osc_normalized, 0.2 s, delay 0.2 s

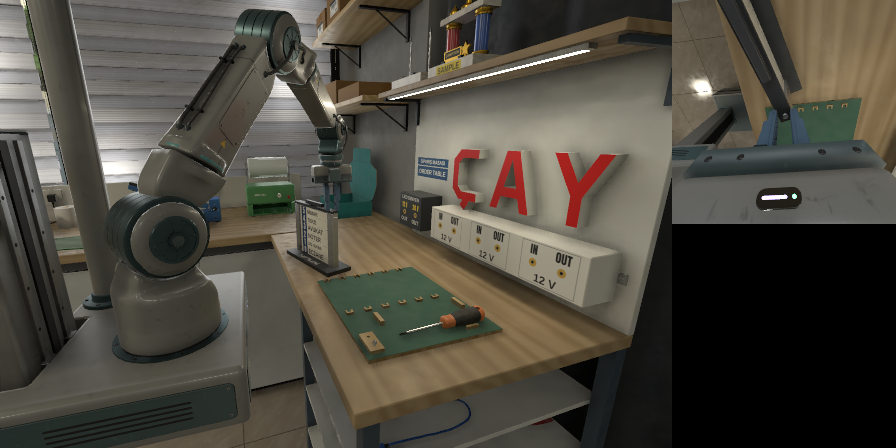R 431 410 1090, 0 0 -100, 100 2 0, 17. Base. Camera 192 -513 1285, 25 93 -25, 96 -27 -2

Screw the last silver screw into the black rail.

[-0.014, -0.193, 0.111, -0.001, 0.000, 0.299, 0.59, 0.000, 0.000, 0.000]
